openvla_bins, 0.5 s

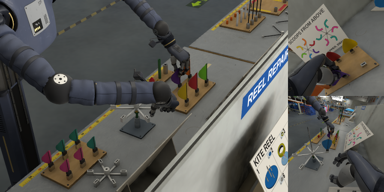R 46 53 1605, -29 62 73, 62 -46 64, 33, tips 15 23 124, 24 70 125, 6 70 125, -10 40 66, -21 39 59. L 163 -103 2029, 4 84 55, -83 -27 48, 0, tips 15 -40 125, 24 -52 126, 6 -52 125, -10 -40 65, -21 -39 59. Base. Camera 1139, -5 -83 -55

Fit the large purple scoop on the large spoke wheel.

128 128 128 128 128 128 88 128 128 128 128 128 128 128 128 128 128 128 128 128 128 128 127 113 118 128 128 128 0 130 121 124 127 132 126 128 131 126 128 128 125 128 127 126 128 128 128
